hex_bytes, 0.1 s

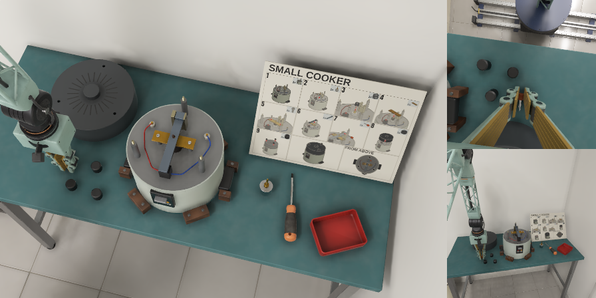R -446 1376 621, 1 100 1, -97 0 24, 14. Base. Camera 2141, 0 90 44, 100 0 0

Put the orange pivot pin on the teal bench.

8008008007F8801803D5A800800800
